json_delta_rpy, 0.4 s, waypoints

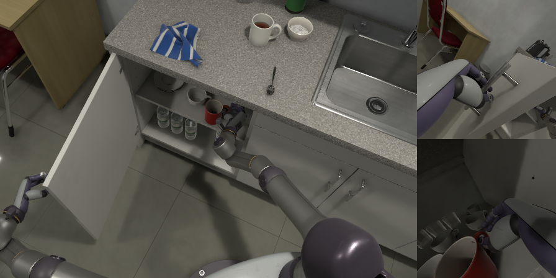R 805 -207 588, 90 4 -44, 9 -99 10, 22, tips 17 31 136, 24 70 138, 5 70 138, -13 70 133. L 581 521 739, 19 -93 -32, -98 -21 2, 5, tips 17 -41 137, 23 -62 138, 5 -62 138, -13 -63 134. Camera 8 218 1911, 44 -19 -88, -29 -95 6

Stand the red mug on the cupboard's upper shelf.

{"right": {"position": {"x": -6.6, "y": 7.8, "z": -1.2}, "rotation": {"roll": 0.0, "pitch": 0.0, "yaw": -0.9}, "grip": 0.22, "thumb": {"thumb_x": 0.3, "thumb_y": -1.2, "thumb_z": 0.2}, "index": {"index_x": 0.2, "index_y": 0.1, "index_z": 0.0}, "middle": {"middle_x": 0.0, "middle_y": -0.5, "middle_z": 0.0}, "ring": {"ring_x": 0.2, "ring_y": -0.4, "ring_z": -0.3}}, "left": {"position": {"x": -0.1, "y": -0.1, "z": -0.3}, "grip": 0.04, "thumb": {"thumb_x": 0.2, "thumb_y": -0.4, "thumb_z": 0.2}, "index": {"index_x": 0.5, "index_y": 0.0, "index_z": -0.7}, "middle": {"middle_x": 0.0, "middle_y": -0.3, "middle_z": -0.7}, "ring": {"ring_x": -0.1, "ring_y": -0.6, "ring_z": 0.7}}}
